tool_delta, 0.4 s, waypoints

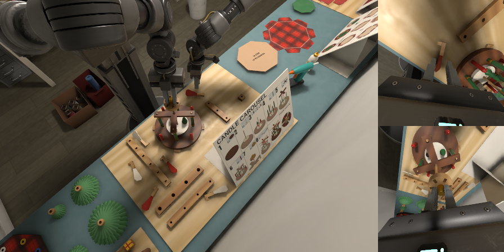R -108 590 378, -2 97 -26, 100 0 -8, 17. L -16 792 591, -4 97 -24, -17 -24 -96, 26. Base. Camera 877, -7 91 41, 100 7 0

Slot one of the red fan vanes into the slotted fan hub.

R545494501501500505483 L500500500 B500500500
